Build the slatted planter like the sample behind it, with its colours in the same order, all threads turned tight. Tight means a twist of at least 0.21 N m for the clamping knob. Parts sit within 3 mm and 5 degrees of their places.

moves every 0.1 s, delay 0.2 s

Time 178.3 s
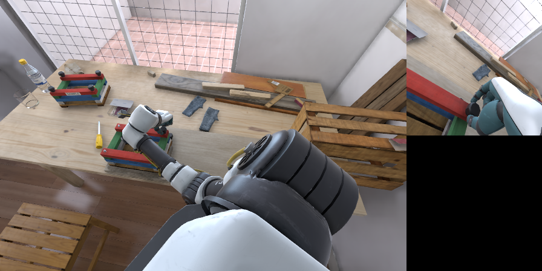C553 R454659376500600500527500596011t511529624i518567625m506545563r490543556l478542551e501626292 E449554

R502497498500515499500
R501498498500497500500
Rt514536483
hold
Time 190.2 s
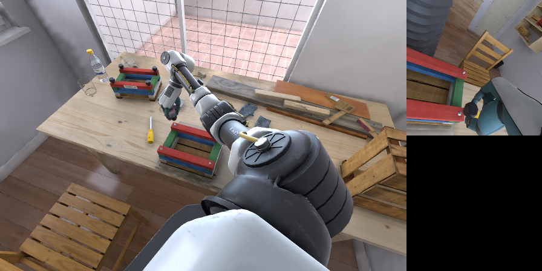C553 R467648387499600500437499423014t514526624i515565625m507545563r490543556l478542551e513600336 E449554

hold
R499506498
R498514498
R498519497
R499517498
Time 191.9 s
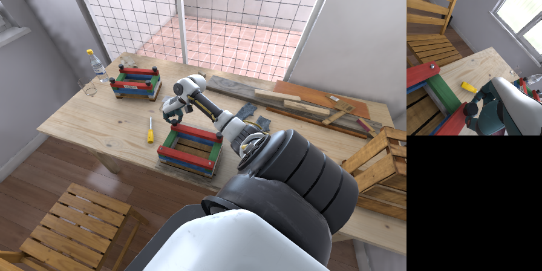C553 R467658387500600500402500518013t514527624i515565625m507545563r490543556l478542551e540615321 E449554

R501500498500554500500
R501499498500556500500t503518495
R501499498500558500500t503519495i503481494
R501499497501559499500
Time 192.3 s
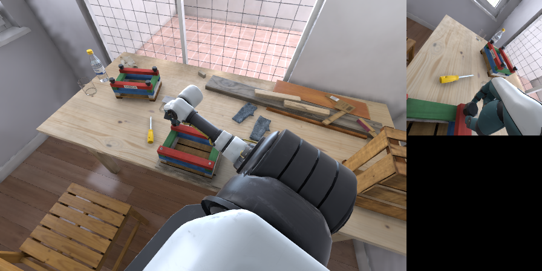C553 R467658387499600499437500578013t514527624i515565625m507545563r490543556l478542551e534624308 E449554

R501499497500560499500
R501499497500560499500
R500499497500560499500
R500500497500560499500t502517495i503482494
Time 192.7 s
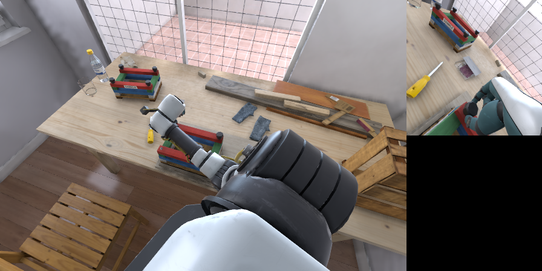C553 R468658387499600499511501599013t515527624i515566625m507545563r490543556l478542551e514626302 E449554

R500500497500559499500
R500499497500559499500
R499499497500558500500
R499499498500556500500
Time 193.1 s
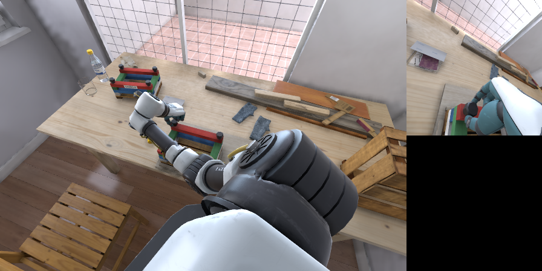C553 R468658387499600500579500561013t515527624i515565625m507545563r490543556l478542551e495618309 E449554

R499499498499552500500t502518495i503481494
R500499498499538500500
R500499498500519500500
hold
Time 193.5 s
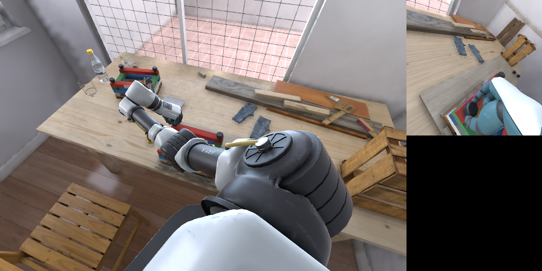C553 R467658387500600500600500492013t515527624i515566625m507545563r490543556l478542551e483601321 E449554

hold
R500499498500498500500t502517495i502483494
R500499498500495500500t501508498i501492498
R500499498500491500500t500499500i500501500
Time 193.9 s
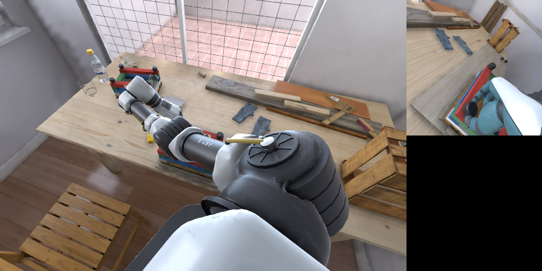C553 R467658386500600500599500483013t515527624i515565625m507545563r490543556l478542551e482600322 E449554

R500499498500484501500t499497500i500502500
R500499499500469501500t499496500i500504500
R501499499500454500500t499492500i500507500m500499504r500498502l500499501
R501498499501445500500t500495500i501508500m500499506r500498506l500499503
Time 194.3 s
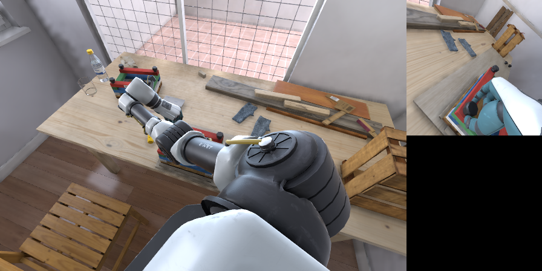C553 R467659386499600500600501500017t515524624i515568625m507545563r490543556l478542551e486607317 E449554

R501497498501443500500i500504500m500500506r500500505l500499503
R501497499501443500500i500501500m500500506r500500503l501498505
R501498499501443499500m500500505r500500502l501499504
R500498499501442499500m500500504r500500502l500500503
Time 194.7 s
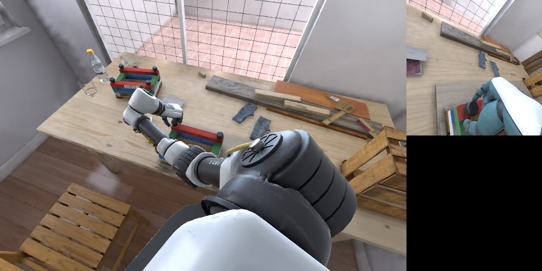C553 R467658386499600499575501566026t515519624i515576625m507544569r490541561l478540554e500622305 E449554

R500498499500442500500r500500502l500500502
R500497499500442500500r500500502l500500502
R500498499500443500500r500500502
R499498499500443501500r500500502l501500501
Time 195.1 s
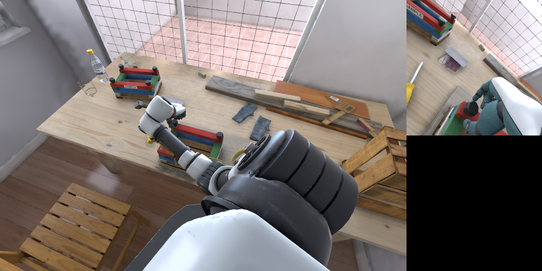C553 R467658387500600500506500600026t515519624i515575625m507544574r490541563l478539558e519627302 E449554

R499498500500443501500
R499498500500446501500r500499501
R500499500499447500500
R500498500499449500500
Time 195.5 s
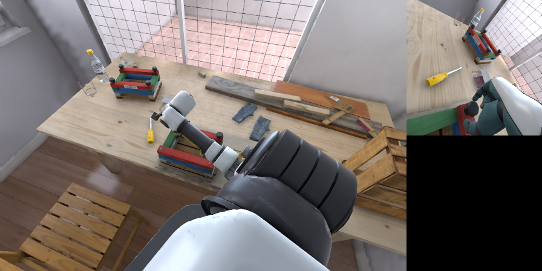C553 R467658387500600501434500575026t515519624i515575625m507544574r490541565l479539560e537622311 E449554

R500497500499450500500
R500498500499450501500
R500498500499449500500
R500498500499448500500
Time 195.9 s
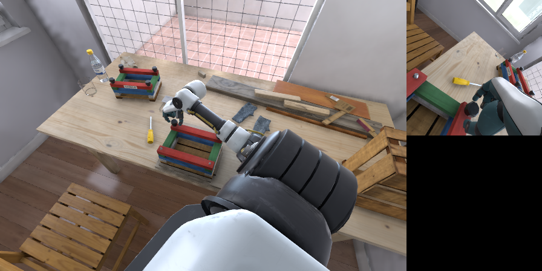C553 R467658387501600501401501516026t515519624i515575625m507544574r490540566l479539560e539613323 E449554

R499497500499447500500
R499497499499452500500
R499496498500469500500
R500497497500487500500
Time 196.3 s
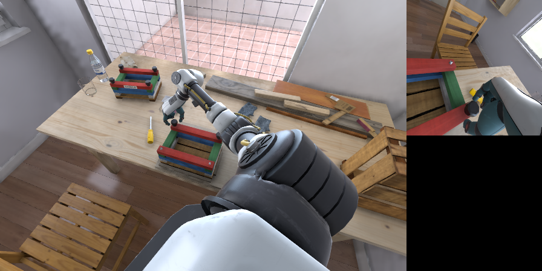C553 R467658387500600500414500449026t515519624i515575625m507544574r490540566l479539560e520605333 E449554

hold
hold
hold
hold
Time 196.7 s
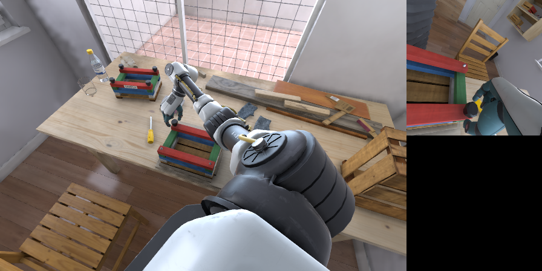C553 R467658387499600500426500433026t515519624i515575625m507544574r490540566l479539560e516603334 E449554

R499498499500501500500t500506500i500493500
R499498499500503500500t500504500i500496500
R500498499500506500500t501516497i502484497m500500498r500500498l500500498
R501499498500511500500t500503500i500495500m499500500r500500501l500499500
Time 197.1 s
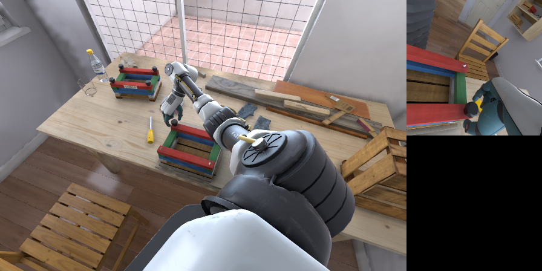C553 R467658387499600500425499434021t515522624i515572625m507544574r490540566l479539560e516603334 E449554

R501499499501527500500t500496501i500500501r500500501l500500501
R502498499501543500500t501511498i501488497m500499500r500500499l500500499
R502498497500551500500t503526491i504474490m500500497r500500497l501500497
R501497498500552501500t504531488i505468486l501500497
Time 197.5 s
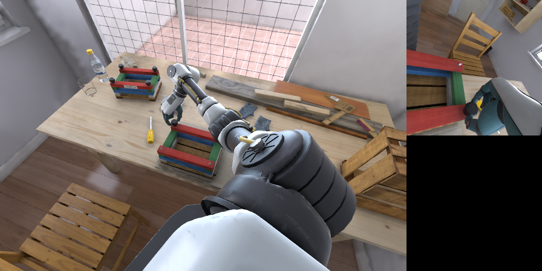C553 R467658387500600500411500455017t515524624i515569626m506544573r490540566l479539560e528609330 E449554

R500497498500551501500t504525490i504471488m500500497r500500497l501501497
R500497498500551501500t504525491i504471489m500500497r500500497
R500497497500551500500t504523492i501473490m500500497r500500497l500500498
R500497496501552500500t506523493i496473489m500500497r500500497l500500498
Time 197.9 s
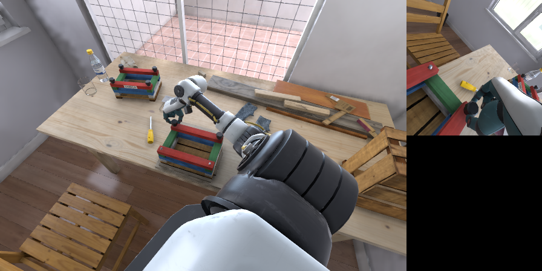C553 R467658387500600500403500522011t514529623i522567626m506544570r490540562l479540556e541615320 E449554

R500497497501554500500t509521493i496474490m500500497l500500498
R500497498501557500500t509520494i497476491m500500497r500501497l500501498
R500497499500559499500t510518495i496477492m500500497l500501498
R500497499500561499500t506516495i500480493m500501498
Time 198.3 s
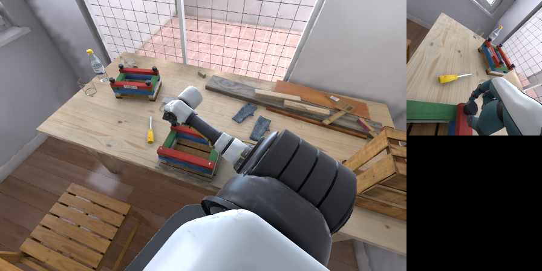C553 R467658387499600499441500581011t513529623i520567626m506544566r490540559l479540553e533625307 E449554

R500497498500561499500t502514496i501484495m500501498r499501499l500501499
R499497498501561499500t499512497i501487496
R499497499500562499500r500501499
R499497499500561499500t498512497r500502499
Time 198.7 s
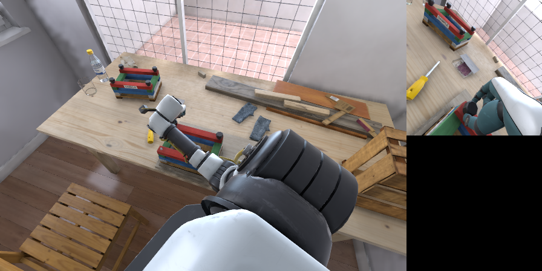C553 R468658387499600499518501598013t520528624i515567625m506545563r490541557l478541551e512626302 E449554

R499497499500560499500t499513496
R500497499500561499500t500514496i502486496
R500497499500559499500t501515496
R501497499500542499500t502517495i503483495
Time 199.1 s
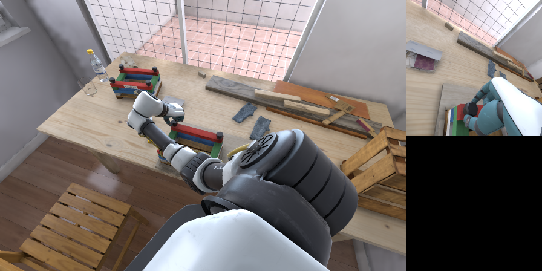C553 R467658387499600500584501554014t516527624i515566625m506545562r490543556l478542551e493616310 E449554

R501497499500520499500t502518495
hold
hold
R501497499500498500500t502515496i502485496
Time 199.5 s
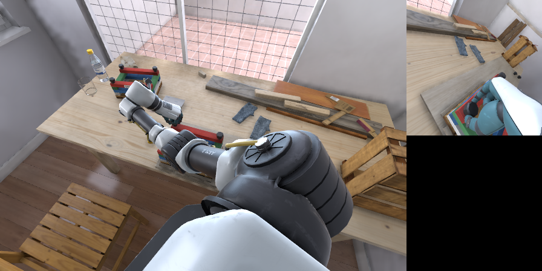C553 R468658386500600500600500509014t515527624i515566625m506545562r490543556l478542551e487608316 E449554

R500497499500496500500t501506499i501494499
R500497499500491500500t500499500i500501500
R500497499500485500500t500497500i500503500
R500498498500468500500t500496500i500504500
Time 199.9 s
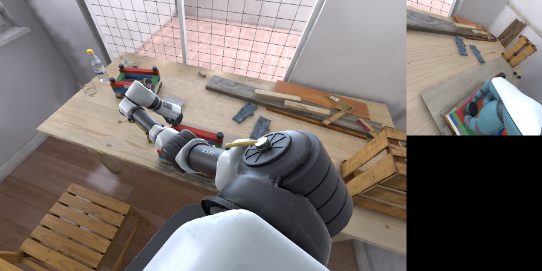C553 R468658387500600500599500512015t516526624i515567626m506545562r490543556l478542551e487609316 E449554

R500499498500452500500t499493500i500507500m500499504r500498503l500499501
R501499498500443500500t499495500m500499506r500497504l501498505
R501498499501441500500m500500507r500500505l500499504
R500498499501441500500m500500506r500500503l500499503
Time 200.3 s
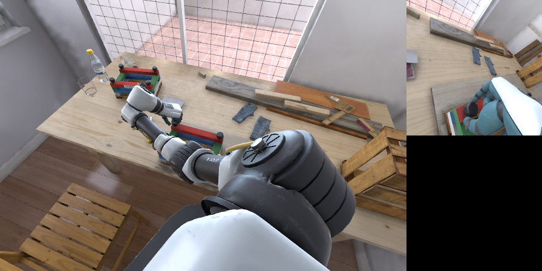C553 R467658387499600500582501557023t515520624i515573625m506544565r490542558l478541552e498620307 E449554

R500499498500441500500m500500505r500500502l500500502
R500498499500440500500m500500504r500500502
R500498499501440500500r500500502l501500502
R499498499501441500500m500500501r500500502
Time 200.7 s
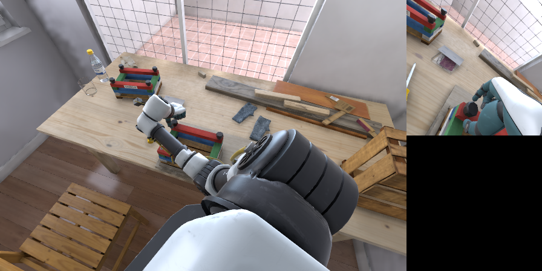C553 R467658387500600499516501599026t515519624i515575625m506544572r490541562l478540556e517627302 E449554

R499499499500442500500r500500502l500500502
R499499499499443501500r500500502
R499499500499445501500
R500498500499446501500r500499501
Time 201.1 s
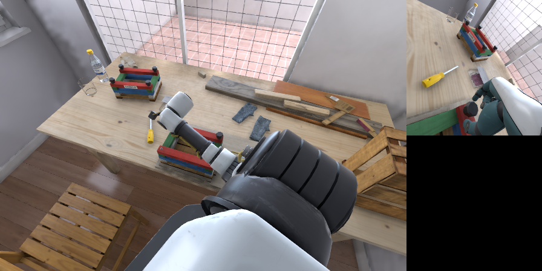C553 R467658387501600501440500580026t515519624i515575625m506544574r490541564l478540558e536623310 E449554

R500498500499447500500r500499501l501499501
R500498500499449500500
R499498500499449501500
R499498500499448501500
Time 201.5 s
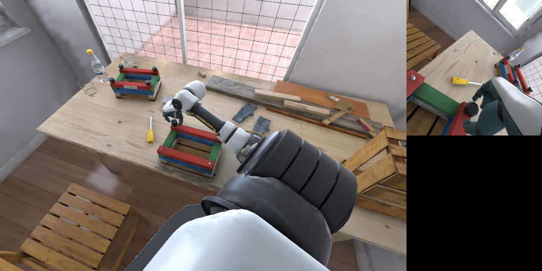C553 R467658387501600501402501520026t515519624i515575625m506544574r490540566l479539560e539614323 E449554

R499498500500448500500
R499498499500450500500
R499497498500466500500
R500497497499484500500
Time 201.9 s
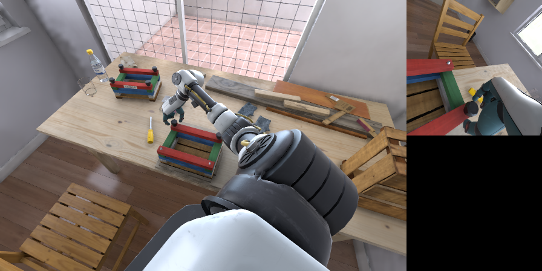C553 R467658387500600501412500452026t515519624i515575625m506544574r490540566l479539560e521606332 E449554

hold
hold
hold
R500498499
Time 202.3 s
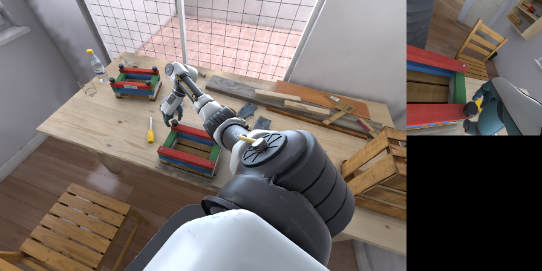C553 R467658387499600500425499434026t515519624i515575625m506544574r490540566l479539560e516603334 E449554

Rt500504500i500495500
R500498498501501500500t500503500i500497500
R500498498501503500500t501515497i501486497m500500498r500500498l500501498
R501498498500506500500t500504500i500495500m500500501r499500500l500501500
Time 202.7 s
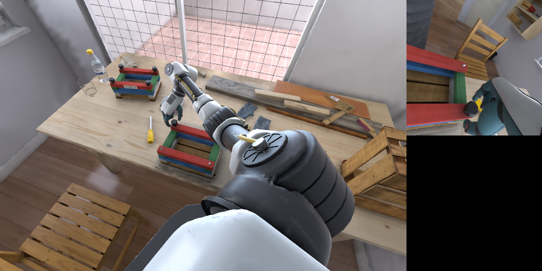C553 R467658387500600499425499434023t515520624i515573625m506544574r490540566l479539560e516603334 E449554

R501498499500510500500t500498501i499500501m500500501r500500501
R501498499500525500500t501511498i501488497m500500499r500500499l500500499
R501499499501541500500t503527491i504474490m500500497r500500497l500500497
R501498497500551500500t504533487i506467486m500500497
